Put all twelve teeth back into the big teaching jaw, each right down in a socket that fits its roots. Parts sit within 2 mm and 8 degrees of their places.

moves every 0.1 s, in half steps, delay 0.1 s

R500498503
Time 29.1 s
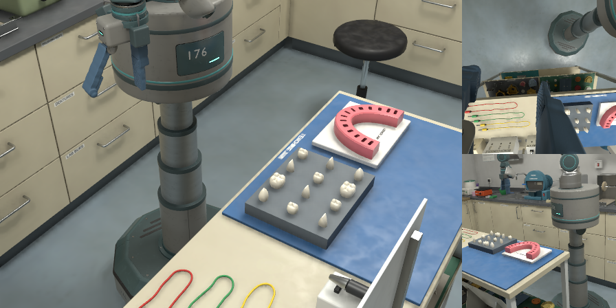C536 R450649511500600500582500557090e455513574

B495498500
B483493500
B469488500
R492494509 B461485500
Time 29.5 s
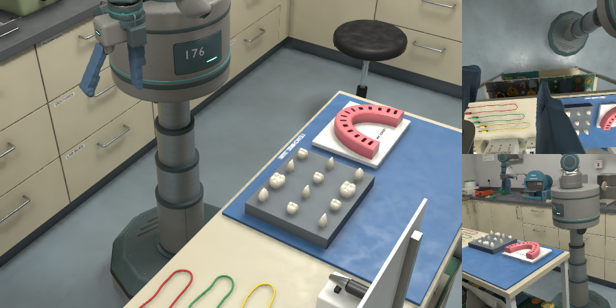C536 R444650515499600501582500557090e449513578

B462485500
B471488500
B485494500
hold
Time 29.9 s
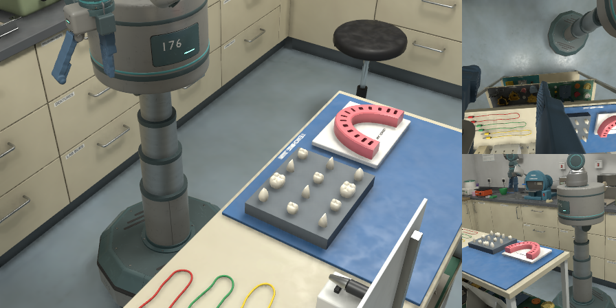C536 R432649523500600500582500557090e438513585

hold
hold
hold
hold
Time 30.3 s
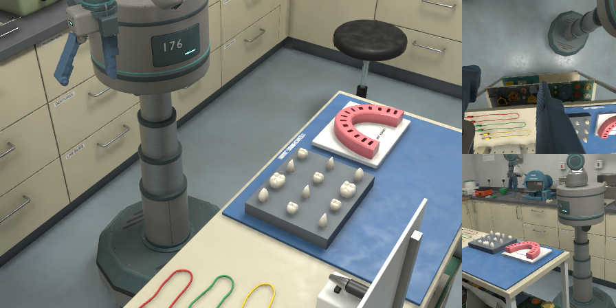C536 R433649523500600500582500557090e438513585

hold
hold
hold
R500504503
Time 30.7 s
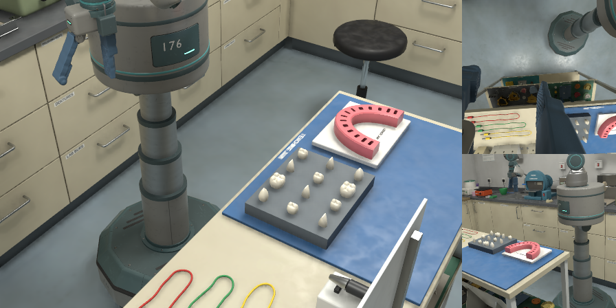C536 R433649523500600500582500557090e438513585

R499514504e500518497
R499528504e500534500
R500538503e500544500
R500546503e501548493
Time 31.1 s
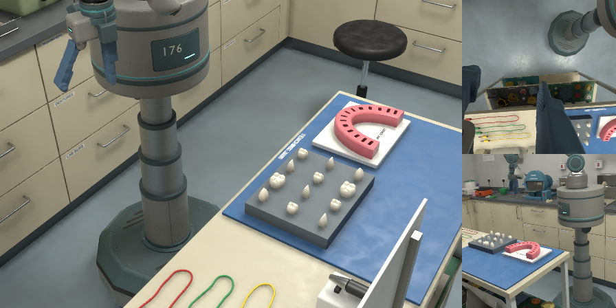C536 R433655523500600500582500557090e438519585

R500550503e500548490
R500544503e499546494
R502540504e501544498
R502538504e501544498
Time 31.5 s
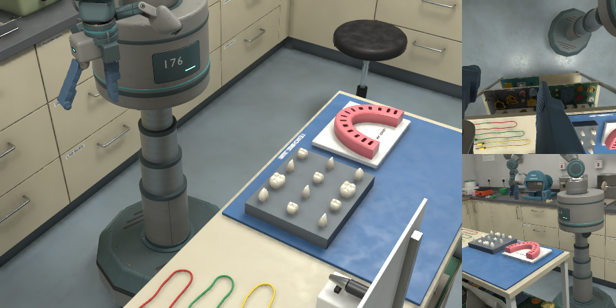C536 R433666523500600500582500557090e438528584

R500538503e500544497
R500538503e500544497
R500540503e500544497
R500540503e500544497
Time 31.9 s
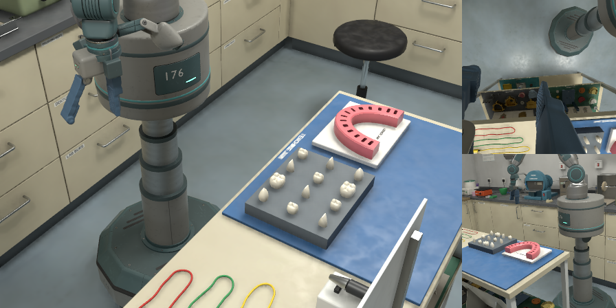C536 R433675523500600500582500557090e438537584

R500540503e500544497
R500538503e501544498
R500540503e500544497
R500538503e501542498
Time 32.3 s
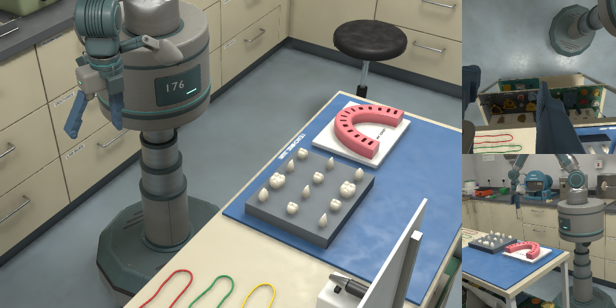C536 R433684523500600500582500557090e438547584

R500530503e500538503
R500516503e501528506
hold
hold
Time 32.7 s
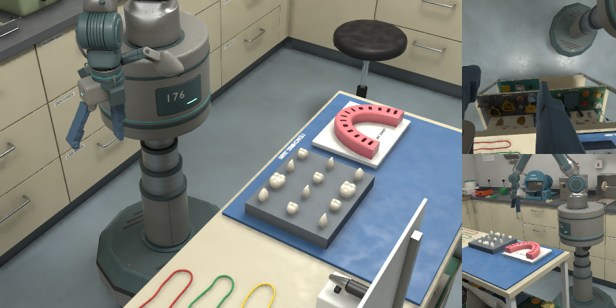C536 R433689523500600500582500557090e438552585

hold
hold
hold
R512498502500494500460
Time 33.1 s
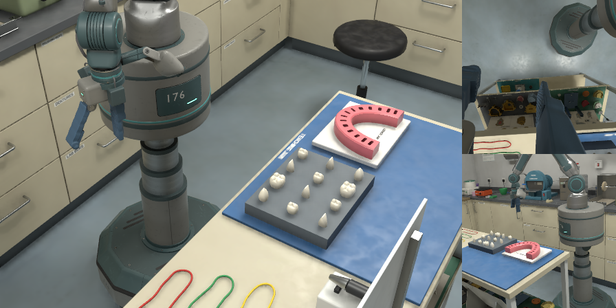C536 R433689523500600500582500557090e438552585

R521498499499486502460
R534498496497478503460
R543500494497472503460
R552500490496466502471
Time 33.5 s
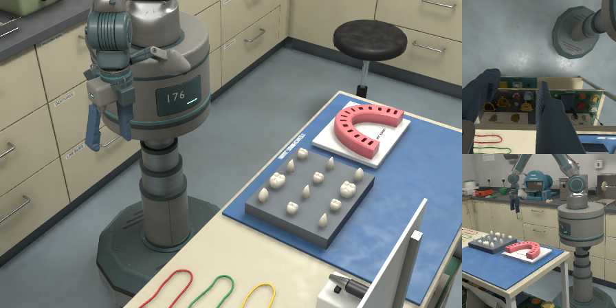C536 R439689522498600499573502569050e442552585

R554500490496464502500
R556498491496464502500
R556498491497462500500
R557500490497462500500
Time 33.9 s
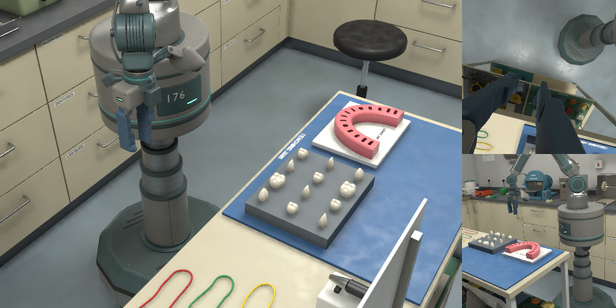C536 R451689519497600496551505586037e447553584

R557500490496464502500
R557500490496464502500
R557500490496464499500
R556500491496462499500
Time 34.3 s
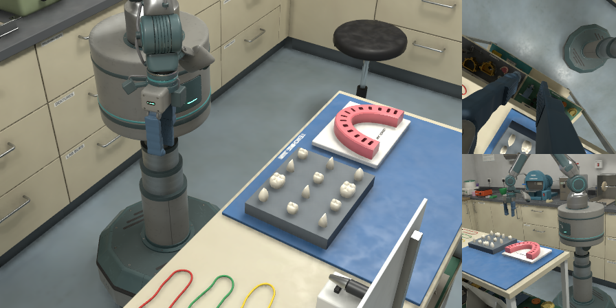C536 R465690516498600492522508597037e453554583

R556498491494462501500
R557498490494464501500
R557498490496464499500
R557500490497464497500
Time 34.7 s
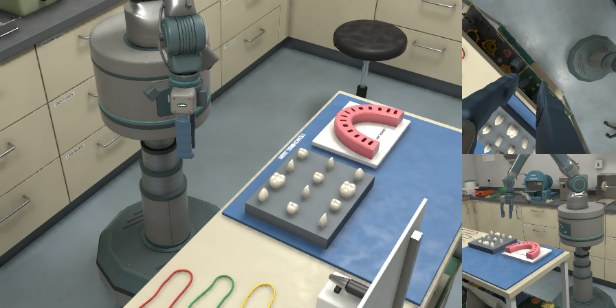C536 R476690513500599489498511599037e458555582

R557500490496464499500
R559498491496462499500
R558498493496462499500
R556500491497464497500
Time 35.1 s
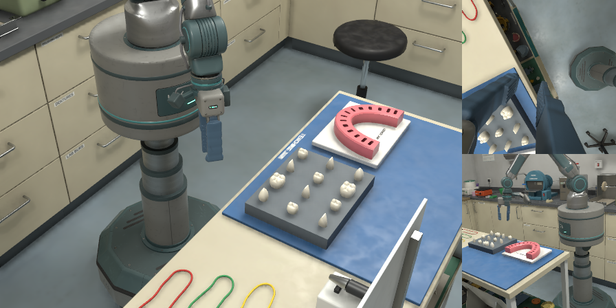C536 R488690511503599487470513595037e463557581

R557500490495464496500
R557498490495462496500
R558500493495462496500
R559502491497464497500
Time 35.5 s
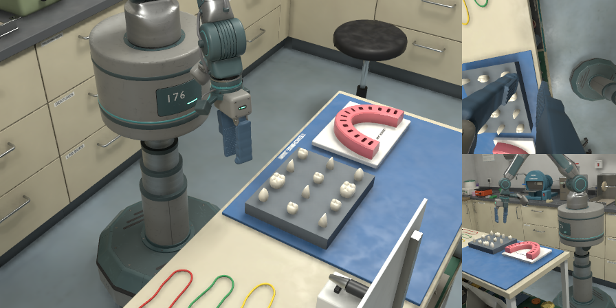C536 R500691508509599486445517582037e468559579

R557504490497464497500
R557510490495464496500
R556516491497464495500
R548518495498470496500
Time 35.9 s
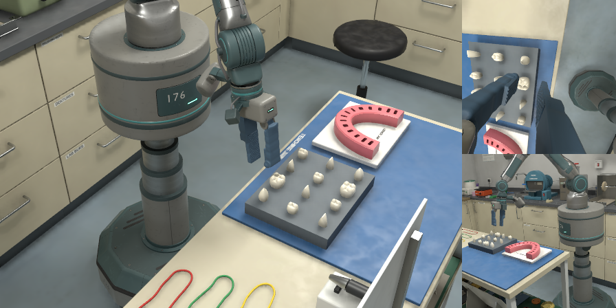C536 R513693506514598487426519564037e473564576

R535516495498476496500
R520510498497486497500
R507502501
hold
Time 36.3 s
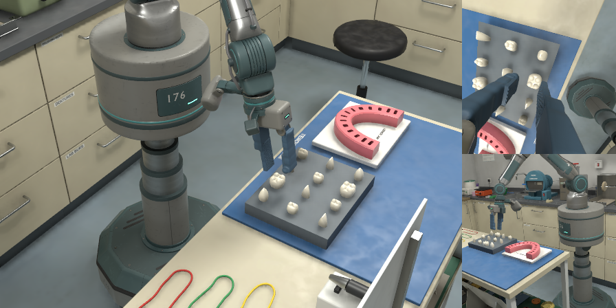C536 R518696505517598488419521555037e475567574

R500498503500500500500
hold
hold
hold
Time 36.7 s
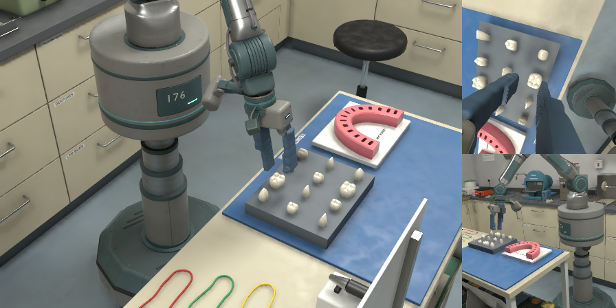C536 R518696505517598488419521555037e475567574

hold
R497496503
R497494503
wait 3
R497510500
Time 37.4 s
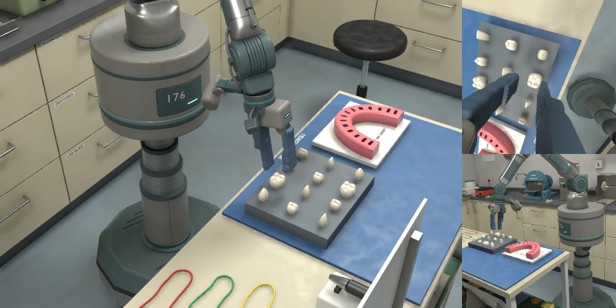C536 R518696505517598488419521555037e475566574

R497522500
R498530499
R500530500
R500524500
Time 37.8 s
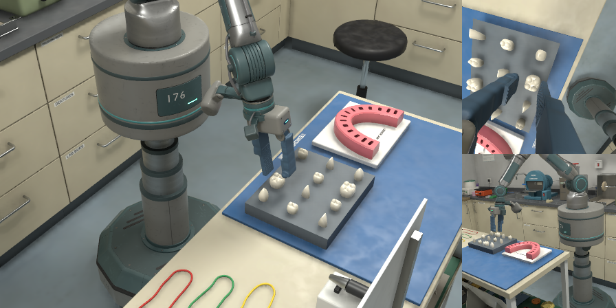C536 R518701504517598488419521555037e476570571

R502516501
R503508500
hold
R502500501
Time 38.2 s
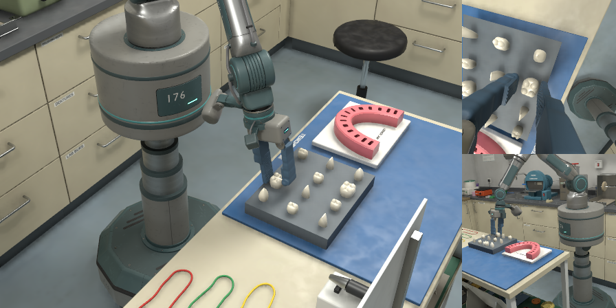C536 R518705504517598488419521555037e477571570

R500498503500500500485
hold
hold
hold
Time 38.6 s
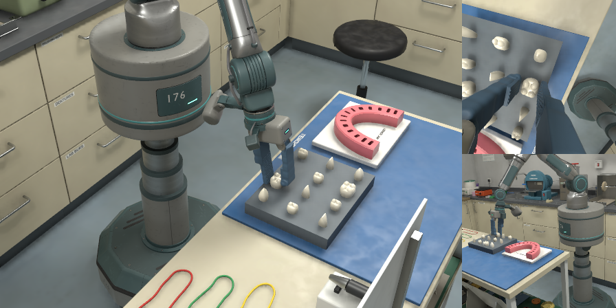C536 R518705504517598488419521555028e477571570

hold
hold
R499498502500500500492
hold
hold
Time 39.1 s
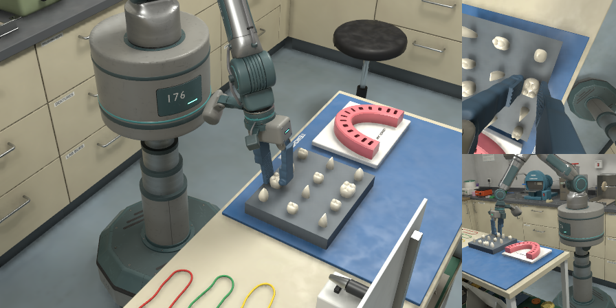C536 R518705504517598488419521555028e477571570

R499490502
R499480502
R499464502
R502452504
R513442513500506500500
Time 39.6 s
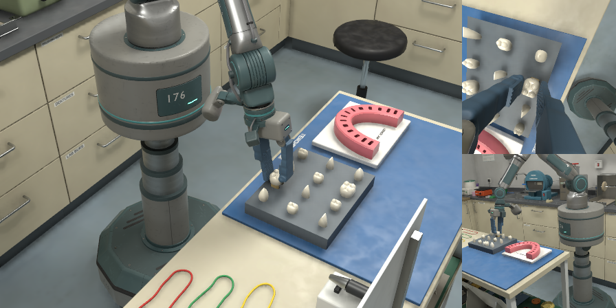C536 R518700504517598488419521555028e476568572

R527440524500514500500
R545446539500522500500
R559458551500528500500
R567472560500534500500
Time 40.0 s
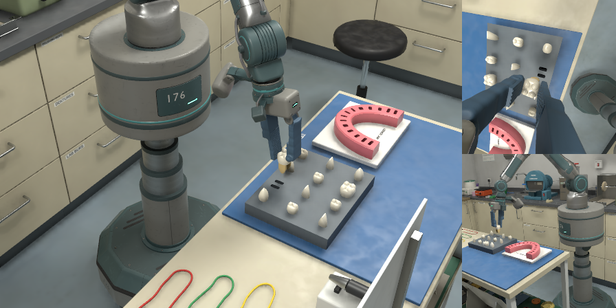C536 R525689510515598486427521565028e478562582

R574482565502538501500
R576488565503538500500
R576494565501538498500
R574496565501538498500
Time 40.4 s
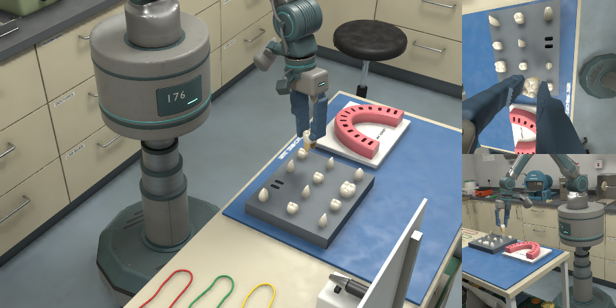C536 R541685523510598483447520582028e487561590

R574494565501538498500
R574494565501540498500
R574494565501540498500
R574494565501538498500
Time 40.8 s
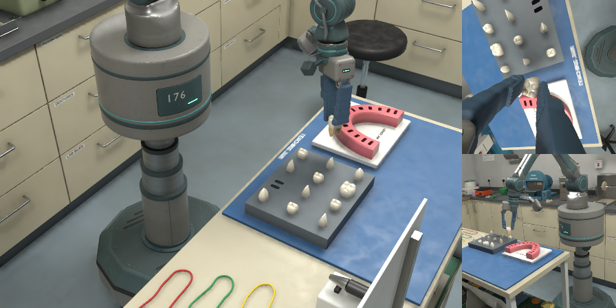C536 R558685537505598480474520594028e496563597

R574494565501538498500
R574494565501538498500
R572496564500538500500
R572496564501538498500
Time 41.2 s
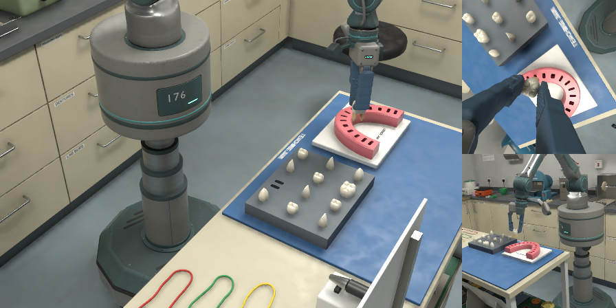C536 R574684550499598480502520598028e507568603

R572496566501538498500
R572498566501538498500
R571500562501536498500
R560504553501530498500
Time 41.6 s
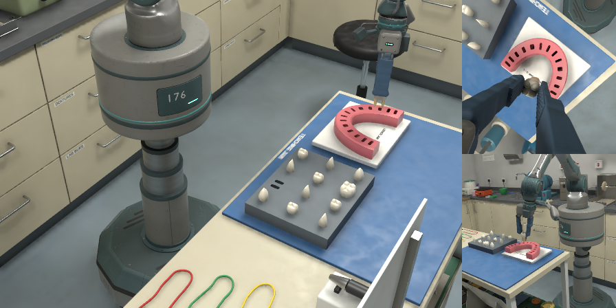C536 R590684564493598481530520593028e518577608

R544504541501522498500
R524500525500514497500
R508496509
hold
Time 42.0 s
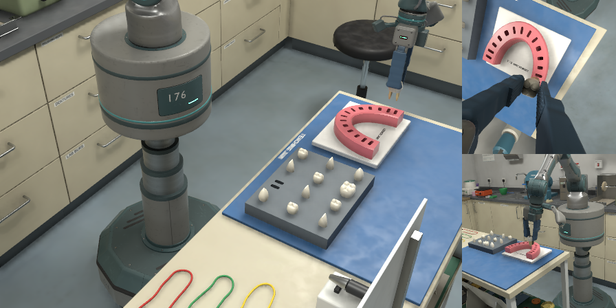C536 R599685572491598482544520588028e522581610

R497498500
hold
hold
hold
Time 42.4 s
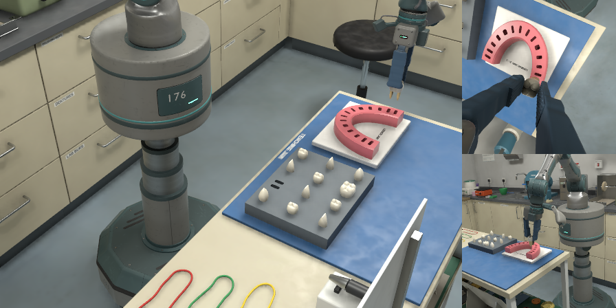C536 R599685572492598483544519588028e522581610

hold
R496496499
R494496498
hold
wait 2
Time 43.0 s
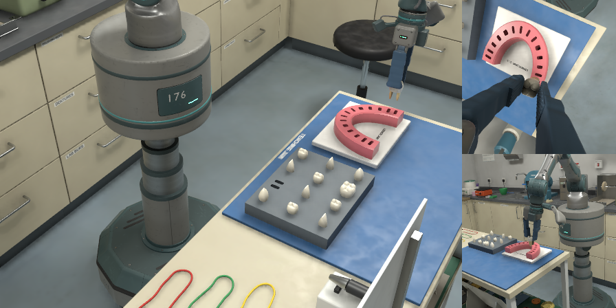C536 R599685571492598483544519588028e522581610

R497512497
R498526493502500501500
R499536494
R498536499
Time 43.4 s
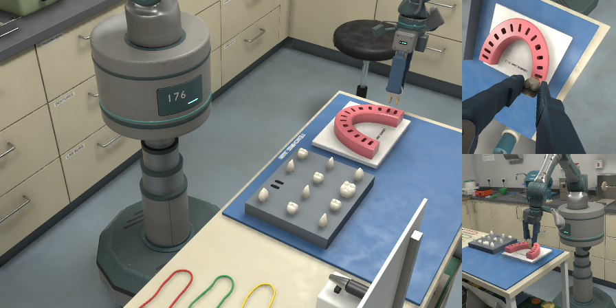C536 R599690570491598483543519588028e524584609

R496536502
R496530502
R497526500
R497522500
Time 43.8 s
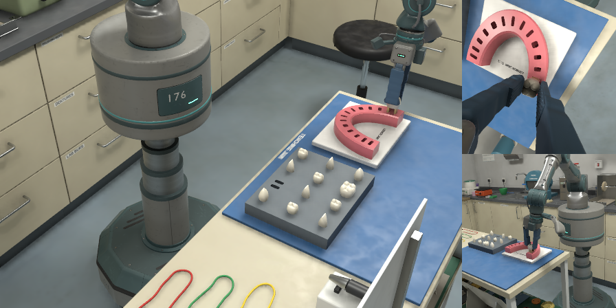C536 R599698570491598483543519588028e526588608

R496516499
R496508499
hold
hold
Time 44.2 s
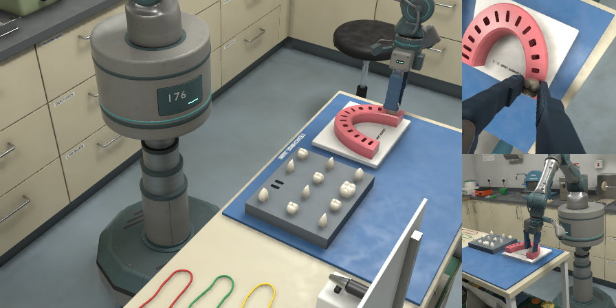C536 R599701570491598483543519588028e526589608

R497498500500500500510
R497498500500500500509
hold
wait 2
R497494500
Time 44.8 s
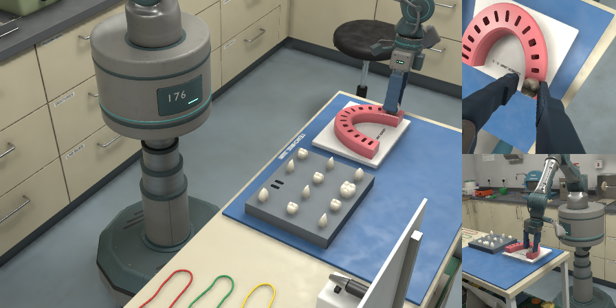C536 R599701571491598483543519588037e527589608

R497484503
R499460504
R496442502
R487446487501494498500
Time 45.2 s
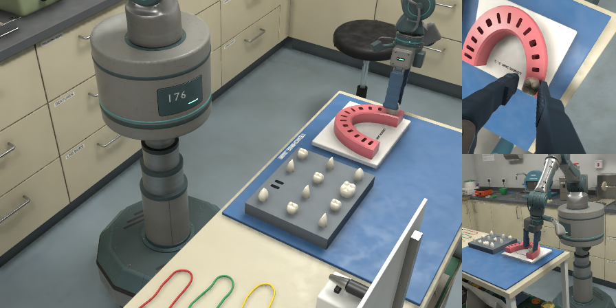C536 R600696571491598483543519588037e525586609

R473464470501486498492
R456480449504478498500
R444488436504470498500
R434494423507466498500
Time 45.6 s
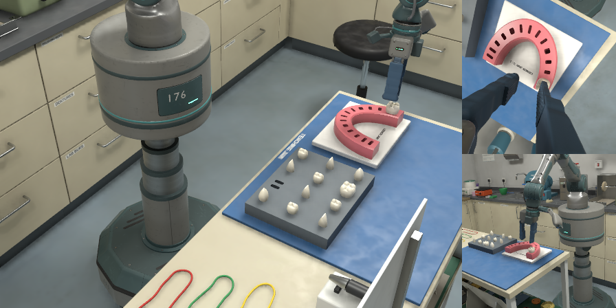C536 R593689563494599484532517593029e518579604

R429496419507464498500
R427500415506462499500
R427500418507462501500
R429498416507462501500
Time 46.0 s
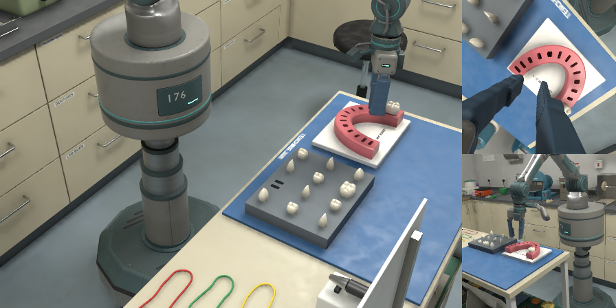C536 R578690545499599489505511599029e508574594

R429498416507462501500
R426498417507462501500
R426498417506462502500
R426498417506460502500
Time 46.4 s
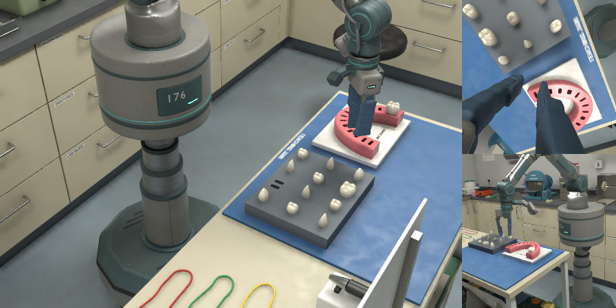C536 R563690527502600495477505597029e500575583

R427500418505460504500
R426500417505462504500
R426500417505462504500
R426502417505462504500
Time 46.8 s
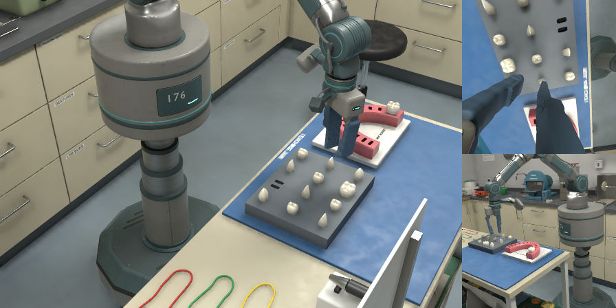C536 R548690509500600500449500586029e494579572

R426506417505462507500
R426512417505462507500
R429518419503464505500
R439522432502470504500
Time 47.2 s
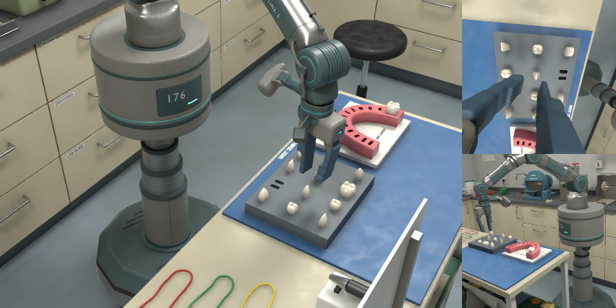C536 R532692491496600505427494568029e488590561

R453520449499476504500
R473512473497486503500
R489504491499494502500
hold
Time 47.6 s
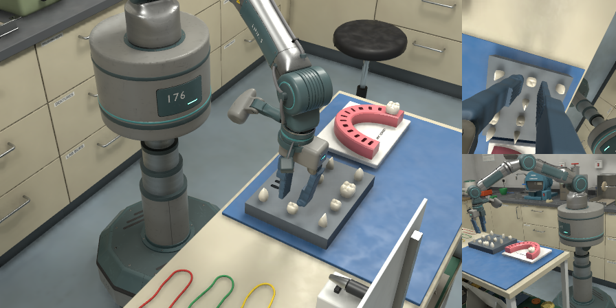C536 R524696481493600505418492556029e486595556

hold
hold
hold
R500496503
R502496504
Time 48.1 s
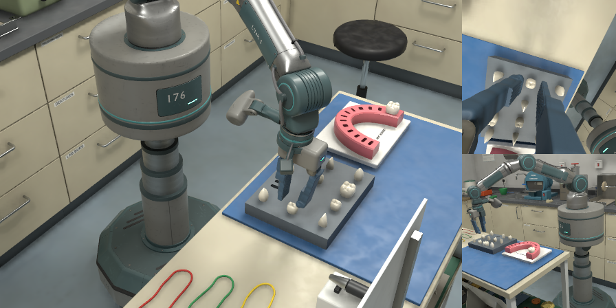C536 R524697481493600505417491556029e486596556

hold
R502498504
hold
hold
R499512502
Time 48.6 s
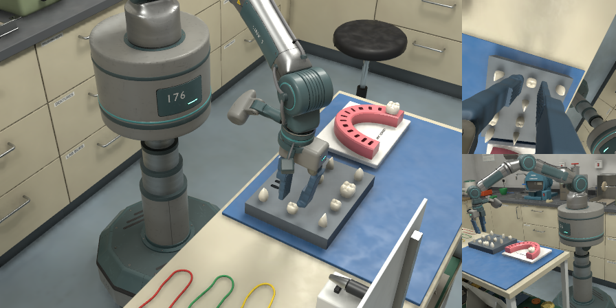C536 R524697481493600505417491556029e486596556

R497526500
R497532500
R499530502
R500524503
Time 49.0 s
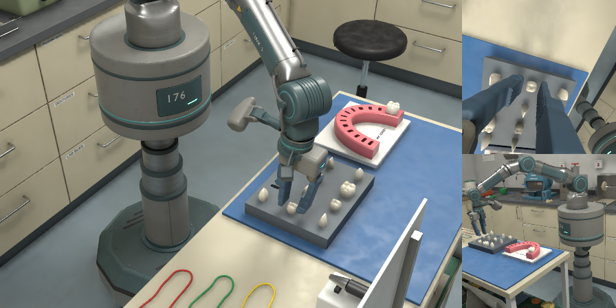C536 R524702481493600505417491556029e487599555

R502518501
R503508500
hold
R500500503
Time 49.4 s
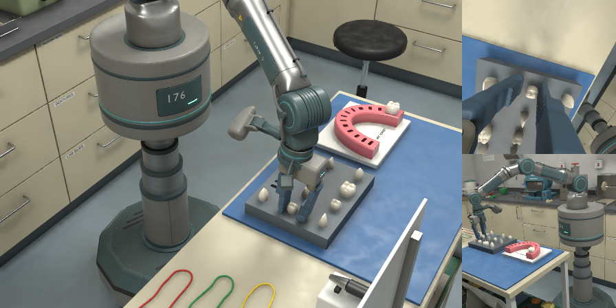C536 R525706481493600505417491556029e488601554

R500500503500500500486
hold
hold
hold
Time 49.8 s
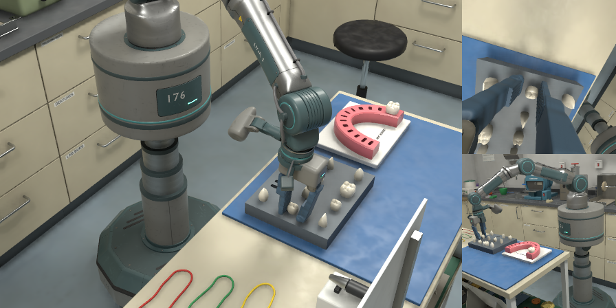C536 R525706481493600505417491556021e488601554

hold
hold
R497490503500500500492
R497480503
